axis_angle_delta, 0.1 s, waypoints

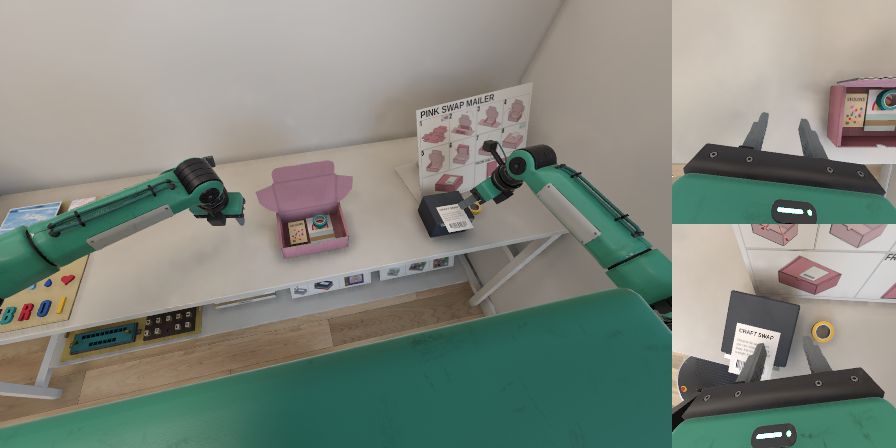R 561 -507 910, 30 14 -94, 39 -92 -1, 54. L 614 166 931, 24 0 -97, -17 -99 -4, 45. Base. Head -12 55. Camera 126 -16 1547, 56 -12 -82, -21 -98 0

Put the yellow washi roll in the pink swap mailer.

right position: -0.5 -7.1 0.0; rotation: -0.03 0.01 1.00 2.2
left position: 0.0 0.1 0.0; rotation: 0.21 -0.23 -0.95 0.6
base: 0.0 0.0 0.0
head: 0.5 -0.6
